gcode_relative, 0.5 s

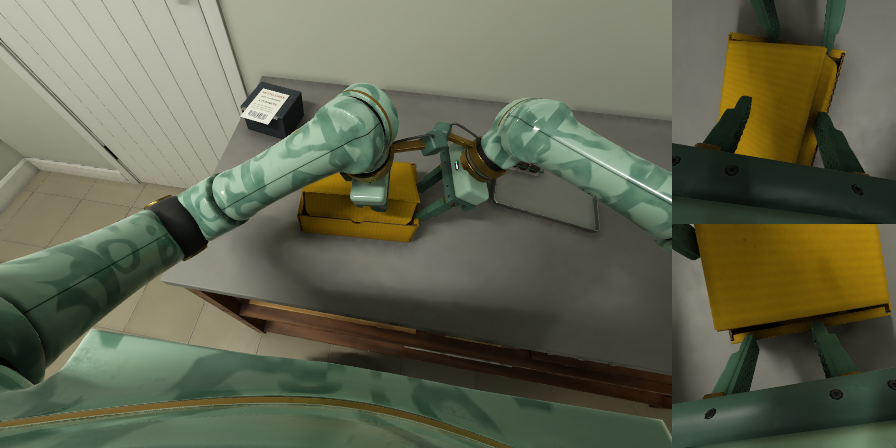R 481 -116 82, -1 45 -89, 100 5 1, 55. L 462 -29 135, 35 -25 -90, -93 -2 -36, 65. Base. Head 8 61. Camera 154 10 535, 48 7 -87, 14 -99 0

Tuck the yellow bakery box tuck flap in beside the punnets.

T2 G91 G1 X-10.1 Y0.2 Z-11.5 A0.1 B-0.2 C-0.2 S61.8
